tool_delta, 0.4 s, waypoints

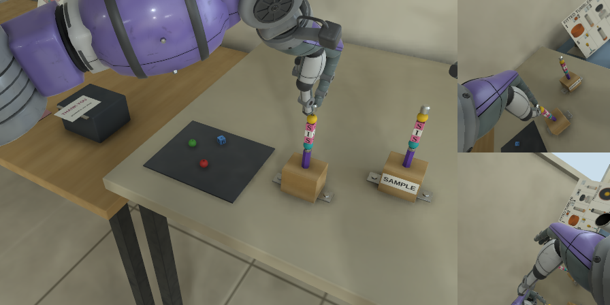R 232 166 299, -33 -12 94, 93 10 34, 96, tips 15 -12 123, 21 106 124, 4 106 125, -13 107 122. L 112 328 500, 2 100 2, -65 3 -76, 2, tips 15 -34 124, 16 -56 126, 6 -44 67, -10 -41 60. Camera 500, -2 64 76, 100 3 0

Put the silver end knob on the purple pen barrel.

L500500503500500500498t501493498i501507498m500500501r500500500
